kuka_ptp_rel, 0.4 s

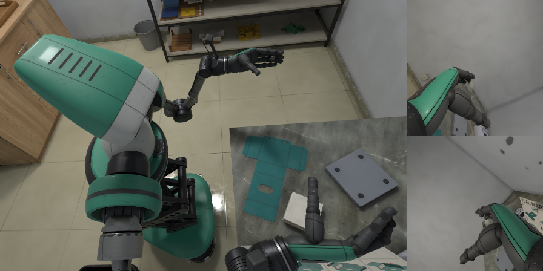R joints -12 82 47 121 64 -22 120, 527 -309 419, 59 80 11, 80 -60 9, 96, tips 15 -12 123, 21 106 124, 4 106 125, -13 107 122, -28 104 102. L joints 27 16 2 140 22 -59 104, 516 164 327, 62 -77 17, -78 -62 2, 96, tips 15 12 123, 21 -106 124, 4 -106 125, -13 -107 122, -28 -104 102. Torso joints 232. Base. Camera 318 -414 834, -5 55 -83, 99 -8 -12

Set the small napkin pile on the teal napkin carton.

R: PTP_REL {A1 -0.04, A2 -0.20, A3 0.11, A4 -0.02, A5 0.35, A6 -0.02, A7 -0.43}
L: PTP_REL {A1 0.09, A2 -0.03, A3 -0.11, A4 0.11, A5 -0.14, A6 -0.16, A7 0.06}
SET_base({forward -16.1, left 71.5, turn_left -12.68})
